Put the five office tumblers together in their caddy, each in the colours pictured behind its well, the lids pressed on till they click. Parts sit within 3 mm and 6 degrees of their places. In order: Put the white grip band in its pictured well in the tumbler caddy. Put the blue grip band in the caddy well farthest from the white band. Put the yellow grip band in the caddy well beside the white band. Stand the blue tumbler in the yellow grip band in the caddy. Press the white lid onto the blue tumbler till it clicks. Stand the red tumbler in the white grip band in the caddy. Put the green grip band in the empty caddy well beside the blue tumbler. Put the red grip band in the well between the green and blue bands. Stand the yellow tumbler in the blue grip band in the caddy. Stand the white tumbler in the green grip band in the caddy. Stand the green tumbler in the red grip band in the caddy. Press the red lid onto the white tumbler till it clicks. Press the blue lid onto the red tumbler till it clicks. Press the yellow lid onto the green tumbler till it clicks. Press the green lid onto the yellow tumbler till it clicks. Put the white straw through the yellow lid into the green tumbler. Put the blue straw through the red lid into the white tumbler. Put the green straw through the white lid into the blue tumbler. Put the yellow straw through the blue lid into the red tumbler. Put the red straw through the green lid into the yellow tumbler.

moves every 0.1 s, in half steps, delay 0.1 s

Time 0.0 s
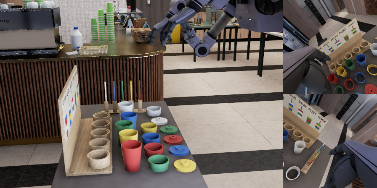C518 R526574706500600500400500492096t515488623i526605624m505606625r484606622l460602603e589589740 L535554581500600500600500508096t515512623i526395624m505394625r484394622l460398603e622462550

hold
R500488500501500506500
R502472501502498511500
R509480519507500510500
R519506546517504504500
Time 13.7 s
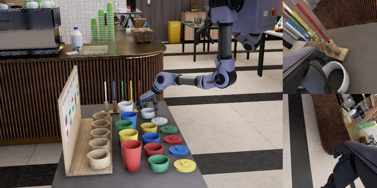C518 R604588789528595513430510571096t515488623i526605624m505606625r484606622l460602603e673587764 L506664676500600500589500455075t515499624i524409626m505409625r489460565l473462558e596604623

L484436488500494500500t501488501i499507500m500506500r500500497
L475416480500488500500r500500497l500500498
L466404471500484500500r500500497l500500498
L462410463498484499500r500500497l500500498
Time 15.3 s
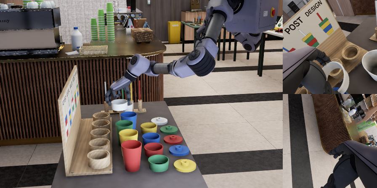C518 R604588789528595513430510571096t515488623i526605624m505606625r484606622l460602603e673587764 L468634621501600500600499496074t515499625i524410626m505410626r488457555l472460550e555568568

L445508409499484502500
L446508410500484500500
L449508407500484500500
L450508405499484502500
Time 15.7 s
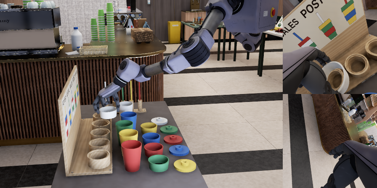C518 R604588789528595513430510571096t515488623i526605624m505606625r484606622l460602603e673587764 L455636600501600501600499508074t515499625i524410626m505410626r488457555l472460550e549561566

L457512405499486502500
L466516402499484502500
L477518398499484502500
L488520396497484500500
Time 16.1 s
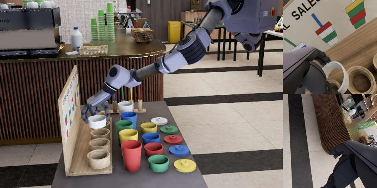C518 R604588789528595513430510571096t515488623i526605624m505606625r484606622l460602603e673587764 L447638578500600501598500520074t515499625i524410626m505410626r488457555l472460550e546561567

L498524396497484500500
L510526399500484500500
L518528402500484500500
L520526406499486502500
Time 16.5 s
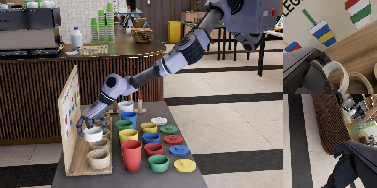C518 R604588789528595513430510571096t515488623i526605624m505606625r484606622l460602603e673587764 L447643555500600501595500532074t515499625i524410626m505410626r488457555l472460550e546562569

L514520432499490502500
L510512455498492499500
L505506479498496499500
hold
